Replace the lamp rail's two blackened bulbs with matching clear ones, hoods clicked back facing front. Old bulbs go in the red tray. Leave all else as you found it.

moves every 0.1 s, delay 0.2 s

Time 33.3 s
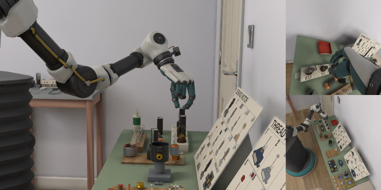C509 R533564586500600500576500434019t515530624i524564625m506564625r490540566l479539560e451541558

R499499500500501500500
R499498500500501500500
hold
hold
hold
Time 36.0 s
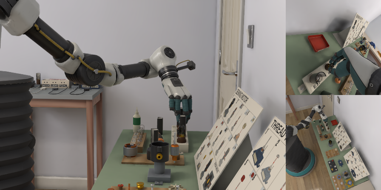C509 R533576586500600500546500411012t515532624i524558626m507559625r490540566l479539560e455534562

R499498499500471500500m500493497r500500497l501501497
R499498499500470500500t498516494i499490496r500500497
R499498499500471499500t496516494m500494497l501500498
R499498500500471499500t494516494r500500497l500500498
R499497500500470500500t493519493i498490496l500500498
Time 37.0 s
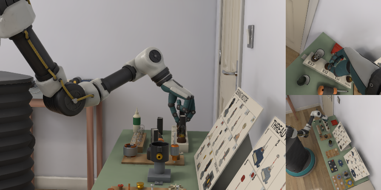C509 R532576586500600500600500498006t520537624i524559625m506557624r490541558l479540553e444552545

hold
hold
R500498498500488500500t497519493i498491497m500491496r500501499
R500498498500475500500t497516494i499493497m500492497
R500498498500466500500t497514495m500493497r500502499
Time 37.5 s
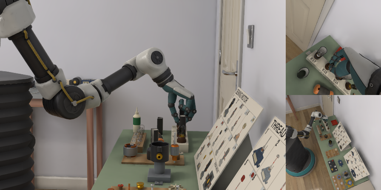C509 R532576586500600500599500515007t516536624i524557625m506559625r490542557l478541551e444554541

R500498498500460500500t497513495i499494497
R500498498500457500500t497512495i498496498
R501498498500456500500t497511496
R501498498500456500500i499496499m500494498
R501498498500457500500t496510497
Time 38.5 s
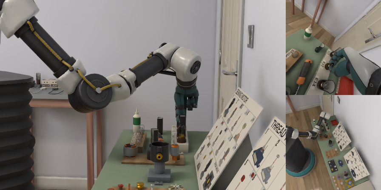C509 R532576586500600500505500600008t515535624i524558625m506559625r490543556l478541551e466544524

hold
R499498500500500500500
hold
hold
hold
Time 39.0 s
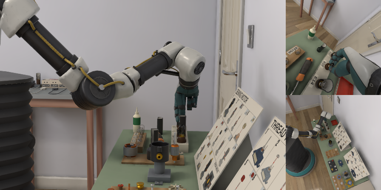C509 R532576586500600501499499600008t515535624i524557625m506559625r490543556l478541551e467544525

R500498499t498508497i499497499m500495498
R501498499499502500500t499503499i499499500m500498499
Rt500499500i500501500m500501500
R500498499499504501500t500497500i500503500m500503500
R500498499499515501500t499495500i500504500m500505500
R499499499499528500500i500504500
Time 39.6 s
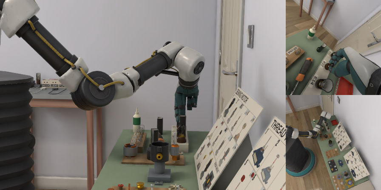C509 R532576586501600501501499600011t515534624i524559625m506560625r490543556l478541551e467544525

R497499500500539500500m500502500
R497499501500546500500t500499500
R497499501500549500500r500499502l500499502
R498499501499550500500i500501500r500498503
R499499501499550500500i499501500r500498506l501498505
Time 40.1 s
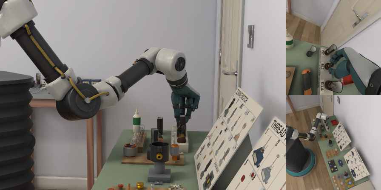C509 R532576585500600500561500579019t514530624i525563625m506565625r490543556l478541551e457551525

R498499501499550500500m501500500r500499504l501499503
R498499501499550500500
R498499501499550500500r500500502l500500502
R499499502499551500500
R499498502499550500500r500500502
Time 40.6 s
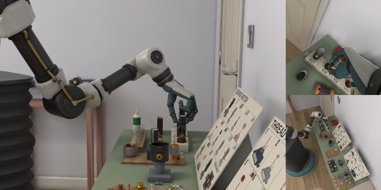C509 R532576586500600501600500499020t514530624i524564625m506564625r490541561l479540556e444553542

R499498501499550500500t501499500r500500502l500500502
R499498501499549500500r500500502
R499498500499543500500
R499497500499535500500r500499501l501500501
R499497499500521500500r500499501
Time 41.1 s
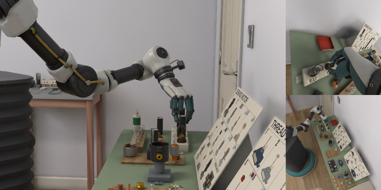C509 R532576586500600500560500420021t515529624i524564625m507564625r490541564l478539559e451540559

hold
R498498499500501500500r500500501
hold
Rt500505500i500495500m500495500
hold
R499499501500499500500i500495500m500495500
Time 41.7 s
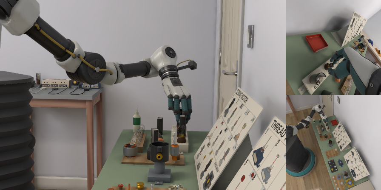C509 R532576586500600500537500407021t515529624i524564625m507564625r490540566l479539559e457531563

Rt500504500i500495500m500495500
R499498500500497500500t500499500i500499500m500499500
R499498500500485500500t500504499i499498499m500498499r500500499
R498499500500472500500t501508497i499496498m499496497r500500497l500500498
R498499500501461500500t501510497
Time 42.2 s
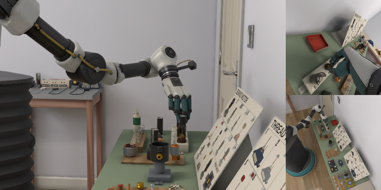C509 R532576586500600500539500408012t515533625i524559626m507559626r490540566l479539559e457531563

R498498499501454500500t500507498r500500497l501500497
R498498499500452499500i499495498m500497499r500500497
R498498499500451499500t500508498i499494498m500496499l501501498
R499498499500451500500t500509497r500500497l500500498
R499498499500450500500m500496498l500500498
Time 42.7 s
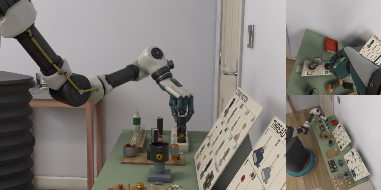C509 R532576586500600500590500457010t516534624i524560625m506558625r490540562l479539557e445548552

R499498499500450500500t499509497r500500497l500500498
R499498499500450500500l500501498
R499498499500450500500
R499498499500451500500r500501498l500501498
R499498499500450501500
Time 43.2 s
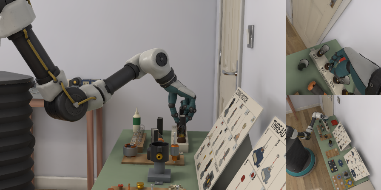C509 R532576586500600499588500547009t516535624i524560625m506558625r490540559l479540553e448554534

R499498499500451501500
R500498499501456501500r499501499l500501499
R499497499501465501500
R499497499500479501500
R499497499500492501500t499508498r500502499
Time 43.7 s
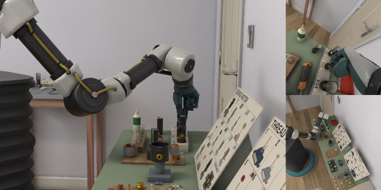C509 R532576586501600500519500598009t515535624i524559625m506559625r490541557l478541551e463547524

hold
hold
R499498499500501500500t500506498i499495499m500497499
Rt500502499i500498499m500499499r500499500
R499498500500501500500t500499500i500501500m500501500
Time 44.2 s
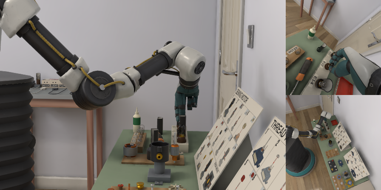C509 R532576586500600500500500600009t515535624i524560625m506559625r490543556l478542551e467543525

R499498500499504500500t500497500i500503500m500503500
R498498500499515500500t500496500i500504500m500504500
R498498500500527500500m500503500
R498499500500538500500r500500501l500500501
R498498501500546500500t500499500m500501500r500498503l500498504
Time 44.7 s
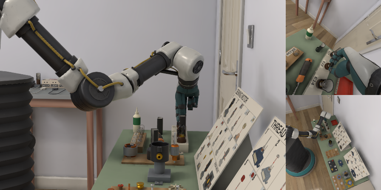C509 R533575585500600500510500599015t515532624i524563626m506562625r490542556l478542551e465545524

R498498502500550499500t500499500r500499506l500499503
R498498502500550499500m500501500r500499504l501498505
R498499501499550500500t500499501l500500503
R499499501499549500500r500501504l500500503
R499498501499550499500l500500502
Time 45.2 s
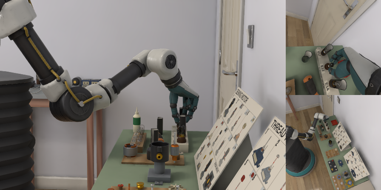C509 R532575586500600501581500559019t515530624i524564625m506564625r490541561l478540555e450554531

R498498501499550500500
R498498502499549500500r500500502l501500501
R499498502499550500500r500499501l501500501
R500498501499550500500
R500498501499549500500r500499501l500499501
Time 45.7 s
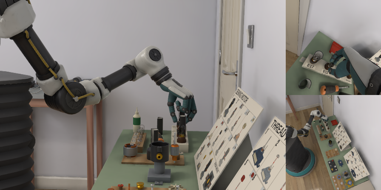C509 R532576586499600501596501471020t515529625i524564625m506565625r490542565l478540558e444550549

R499497500499544500500
R499497500499536500500
R499497499500521500500
hold
hold
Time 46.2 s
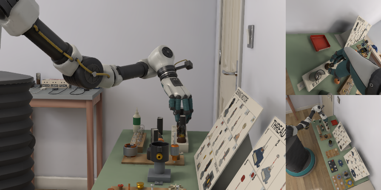C509 R532576586500600500543500410020t515529625i524564625m506565625r490540566l478539559e456533563

hold
Rt500506500i499495500m500495500
R499499500
R499499500500499500500t500506500i500494500
R499498500500496499500t500502500i500494500m500495500
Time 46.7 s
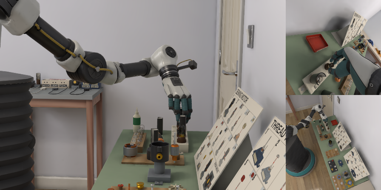C509 R532575586500600500537500407016t515532625i524562626m506562625r490540566l478539559e457531563

R498498500500485499500t500501499i500499500m500495500
R498498500500473500500t501506498i499498499m500499499
R498499500500461500500t501511497i499497498m500499498r500500498l501500499
R498499500500454500500t500514496i499494498m500497498r500500497l501500497
R498498499500451500500t500512496m500496498
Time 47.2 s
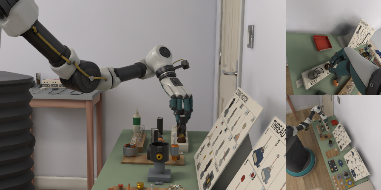C509 R532575586500600500563500422010t516534625i524560626m506559625r490540566l478539559e453537560

R499498499500450500500i499493498m500495498r500500497
R499498499500450499500r500500497l501501498
R499498499500451499500l501501498
R499498499500450500500t500512497r500500497l500501498
R499498499500450500500
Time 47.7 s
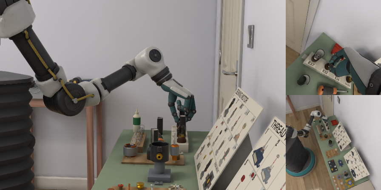C509 R532575586500600500600500502009t516535624i524559626m506559625r490540562l479540556e444552546

R500498499500450500500r500500497l500500498
R500498499500451501500
R500498499500450501500r500501498l500501498
R500498499501451501500
R500498500501456501500
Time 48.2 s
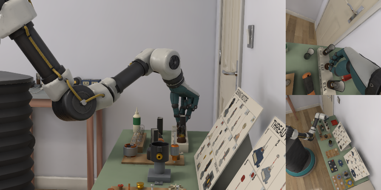C509 R532575586500600499558500582009t515536625i524559626m506559625r491540558l479540553e454553528

R500498500500464501500r499501499l500501499
R499498500500480501500
hold
R499498499500499500500t499512496r500501499
hold
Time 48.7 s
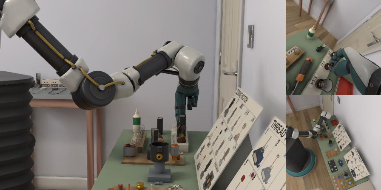C509 R533575586500600500501500600009t515536625i524559626m506559625r490542557l478542551e467544525

hold
R499498500t500508497i499495498m500496498
R499498500500501500500t500503499i500498499m500499499
Rt500499500i500501500m500501500
R499498500500503500500t500497500i500503500m500503500
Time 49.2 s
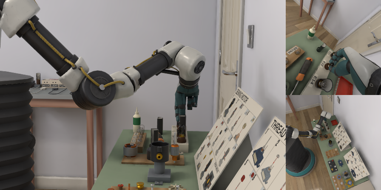C509 R533575586500600500500500600009t515535625i524559626m506559625r490542556l478542551e467543525

R499498500500514500500t500495500i500505500m500505500
R498498500500527500500t500493500i499506500m500507500r500499504l501498503
R497499500500539500500t500496500i499504500m500503501l500499503
R497499501500546500500i499501500r500500505l501498505
R498498501500549500500i500499500m500498500r500499505l500499503
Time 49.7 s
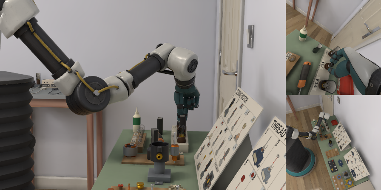C509 R533575585500600500529500596021t515529625i524565626m506566625r490542558l479541553e463547523

R499498501499550500500r500500504
R499498501499550499500r500500502l500500502
R498499501499550499500r500500502
R498499501499550500500
R498498502499550500500l500500502
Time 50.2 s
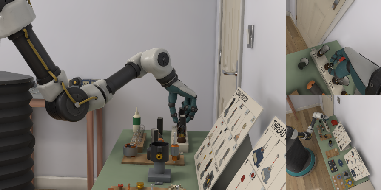C509 R532575586500600501594500535021t515529625i524565626m506565625r490541564l478540557e447554535

R499498502499550500500r500499501
R499498501499550500500
R499498501499550500500l501499501
R499498501499549500500
R500498500499544500500
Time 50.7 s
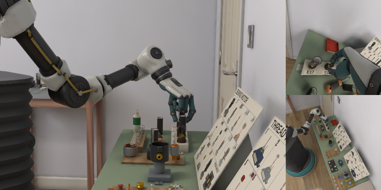C509 R532575586500600501584501446021t515529625i524565626m506565625r490540566l478540559e446547553

R499497500500536500500
R499497499500521500500
hold
hold
hold
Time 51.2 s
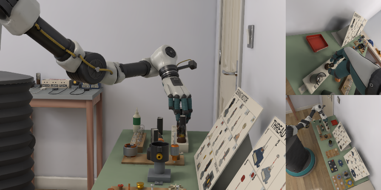C509 R532575586500600500537500407021t515529625i524565626m506565625r490540566l479539560e457531563

Rt500506500i500494500m500495500
R499498500500499500500
Rt500506500i500494500m500495500
R499498500500497499500t500505500i500494500m500495500
R498498500500486499500t500500499i500498500m500495500
R498499500500472500500t500505498i499497499m500499499l500500499
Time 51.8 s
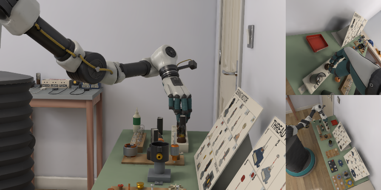C509 R532575586500600500538500407012t515533625i524560626m506560625r490540566l479539560e457531563

R498499500500461500500t501510497i499496498m500497498r500501498l500501498
R498499500500454500500t500514496i499494497m500497497r500500497l501500497
R498498500500451500500m500496498r500500497l501500497
R498498499500450500500t500511497m500495498r500500497l501500497
R499498499500451500500r500500497
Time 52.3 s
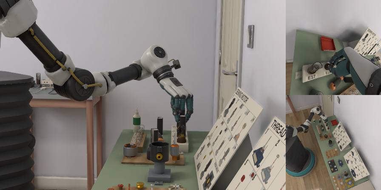C509 R532575586500600500581500441009t516535624i524559626m506559625r490540564l479539558e448544555

R499498499500450500500r500500497l500500498
R499498499500450500500r500500497l500500498
R499498499500450500500
R499498499501451500500r500501497l500501498
R499498499501450500500
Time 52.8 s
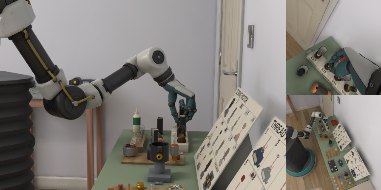C509 R532575586500600500595501530009t516535624i524559625m506559625r491540560l479539554e446554538

R499498499500449500500
R500498499500451501500r499501499l500501499
R500498499500457501500
R500498499501464501500
R499498499501479501500r500502499l500501499
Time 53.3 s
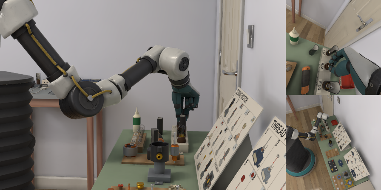C509 R532575586501600499534500594009t516535624i524559625m506559625r490541557l479540552e460549524

hold
hold
hold
R499498500
Rt500505498i499497499m500497499
Rt499500500i500499500m500499500
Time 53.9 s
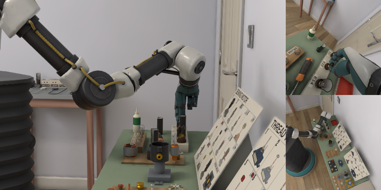C509 R533575586500600501500499600009t516535624i525559625m506559625r490543556l478542551e467543524

Rt500498500i500502500m500502500
R499498500499501500500t500496500i500504500m500504500
R499498500499509500500t500494500i500506500m500506500r500499502l500499501
R498498500500521500500t500495500i499505500m500506500r500497503l501497503
R497499500500533499500t500498500i499502500m500502500r500498506l500499504
R498499500500543499500r500499504l500499503
R498498501500548500500l500501504
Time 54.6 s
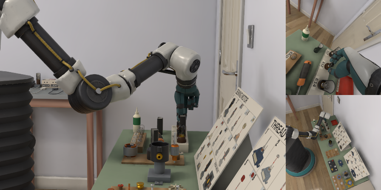C509 R533575585499600500522500597022t515529625i524565626m506566625r490541558l478540553e464546524

R498498501500549500500m500499500r500500502l501499504
R498498501499550499500r500500502l501499504
R499498501499550499500r500500502
R499498502499550500500r500500502
R499498502499550500500r500500502
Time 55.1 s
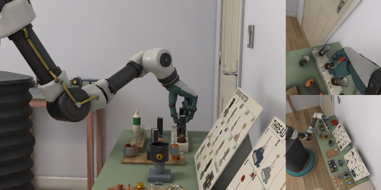C509 R532575586500600500590500544021t515529624i524565625m506565625r490540563l479539559e449554533

R499498501499550500500r500500502
R499498501499549500500
R499498502499550500500
R499498502499551500500
R499498500499546499500
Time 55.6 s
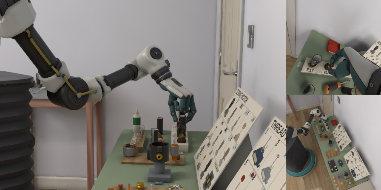C509 R532575586499600501589501454021t515529624i524565625m506565625r490540566l479539559e445548551

R499497499499540499500
R499497499500529500500
R499497500500513500500
hold
hold
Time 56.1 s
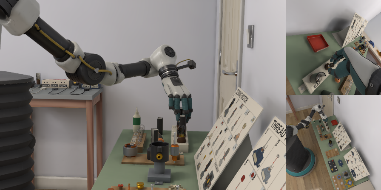C509 R532575586500600500538500407021t515529624i524565625m506565625r490540566l479539559e456532563

hold
R499498500t500505500i500495500m500495500
hold
R499498500500499500500t499505500i500495500m500495500
R499498500500496500500t499505500i500494500m500494500
R499498500500486500500t499500500i500494500m500499500
